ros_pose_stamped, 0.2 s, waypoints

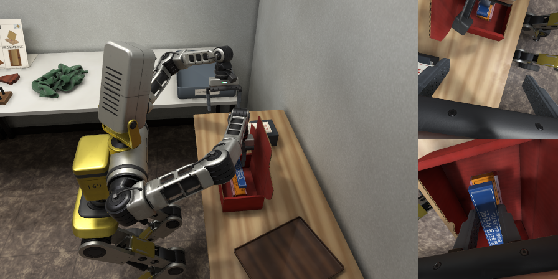R 453 29 114, -1 -21 -98, 100 -4 0, 29. L 421 204 267, 0 -34 -94, -100 -1 0, 110. Base. Camera 213 -772 993, 11 73 -67, 99 -14 1
right_pose: {position: {x: 0.4529, y: 0.0287, z: 0.1135}, orientation: {x: 0.717, y: 0.689, z: -0.077, w: 0.073}}
right_gripper: {position: 0.0286}
left_pose: {position: {x: 0.4208, y: 0.2044, z: 0.2673}, orientation: {x: 0.699, y: -0.694, z: 0.121, w: 0.123}}
left_gripper: {position: 0.1100}
base: {forward: 0.0000, left: 0.0000, turn_left: 0.000}

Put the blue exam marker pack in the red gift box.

right_pose: {position: {x: 0.4634, y: 0.0313, z: 0.1145}, orientation: {x: 0.714, y: 0.692, z: -0.077, w: 0.073}}
right_gripper: {position: 0.0000}
left_pose: {position: {x: 0.4224, y: 0.2011, z: 0.2673}, orientation: {x: 0.696, y: -0.697, z: 0.120, w: 0.123}}
base: {forward: -0.0078, left: 0.0000, turn_left: -0.012}
